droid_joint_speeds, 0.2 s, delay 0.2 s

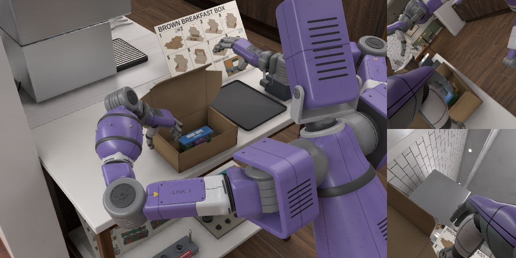R joints 133 55 -91 135 12 -63 86, 563 -83 1132, 77 19 -61, 58 20 79, 57, tips 15 12 124, 19 86 126, 4 83 125, -13 81 122. L joints 103 60 -55 98 116 -83 -66, 494 203 982, 16 -9 -98, 18 98 -6, 65, tips 15 -8 124, 21 -88 125, 4 -88 125, -12 -86 121. Torso joints 355. Base. Camera -370 709 1783, 65 -46 -60, -59 -81 -2

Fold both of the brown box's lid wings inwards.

[0.29, 0.28, -0.43, -0.40, 0.10, 1.54, -0.74, 0.33, 0.000, 0.000, 0.000, 0.000, -0.005, 0.000, 0.000, 0.000, 0.000, 0.000, 0.000, 0.000, -0.16, -0.07, 0.28, -0.42, 0.25, -0.20, -1.43, 0.33, 0.000, 0.000, 0.000, 0.000, 0.000, 0.000, 0.000, 0.000, 0.000, 0.000, 0.000, 0.000, -0.012, 0.000, 0.000, 0.00]
